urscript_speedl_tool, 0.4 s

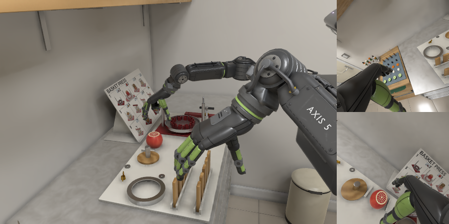R -67 473 1067, 1 100 -1, -97 1 26, 96, tips 15 -9 124, 23 102 126, 6 102 126, -10 40 66, -21 39 60. L 74 309 441, 1 100 1, 100 0 -9, 96, tips 15 12 123, 21 -106 124, 4 -106 125, -13 -107 122, -28 -104 102. Base. Camera 626, -1 39 92, 100 4 0

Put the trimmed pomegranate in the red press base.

speedl(in_tool([0.015, 0.037, 0.130, 0.00, 0.00, 0.06]), a=5) # right
rq_move(0) # right
set_thumb([0.000, 0.000, 0.000]) # right
set_index([0.000, 0.000, 0.000]) # right
set_middle([0.000, 0.000, 0.000]) # right
set_ring([0.000, 0.000, 0.000]) # right
set_little([0.000, 0.000, 0.000]) # right
speedl(in_tool([0.000, 0.000, 0.000, 0.00, 0.00, 0.00]), a=5) # left
rq_move(0) # left
set_thumb([0.000, 0.000, 0.000]) # left
set_index([0.000, 0.000, 0.000]) # left
set_middle([0.000, 0.000, 0.000]) # left
set_ring([0.000, 0.000, 0.000]) # left
set_little([0.000, 0.000, 0.000]) # left
set_base([0.000, 0.000, 0.000])
